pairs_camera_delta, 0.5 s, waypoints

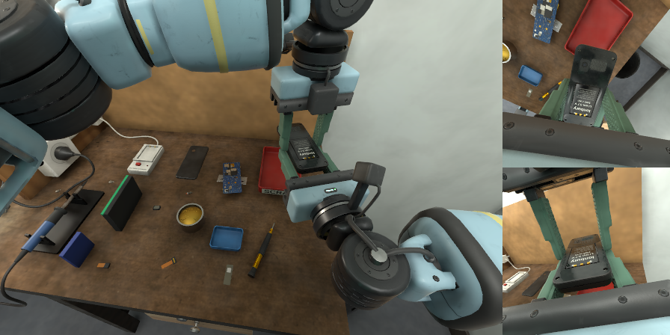R 89 -25 398, -21 -70 69, 98 -15 15, 53. L 88 -48 384, 0 71 71, 98 -15 15, 52. Base. Head 8 45. Camera 411, 0 -71 -71

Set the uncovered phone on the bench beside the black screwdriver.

R: position x=+0 y=+0 z=+0 rotation rx=+0.1 ry=-0.1 rz=+0.0 grip=+23 | L: position x=+0 y=-5 z=-5 rotation rx=+0.0 ry=+0.0 rz=+0.1 grip=-10 | base forward=+0 left=+0 turn_left=+0.0
